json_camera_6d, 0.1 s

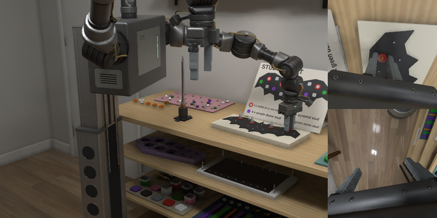R 102 -104 1113, 2 96 29, 38 -28 88, 110. L 567 86 1855, 3 96 29, -82 19 -54, 23. Base. Camera 679, -2 -96 -29
{"right": {"position": [0.102, -0.104, 1.113], "rotation": [-0.924, -0.094, 0.370, 0.382, -0.278, 0.882], "gripper": 0.110}, "left": {"position": [0.567, 0.086, 1.855], "rotation": [0.573, 0.227, -0.788, -0.819, 0.188, -0.542], "gripper": 0.023}, "base": [0.000, 0.000, 0.000]}

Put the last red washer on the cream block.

{"right": {"position": [0.102, -0.104, 1.113], "rotation": [-0.924, -0.094, 0.370, 0.382, -0.278, 0.882], "gripper": 0.110}, "left": {"position": [0.567, 0.088, 1.857], "rotation": [0.573, 0.227, -0.788, -0.819, 0.189, -0.542], "gripper": 0.018}, "base": [0.000, 0.000, 0.000]}
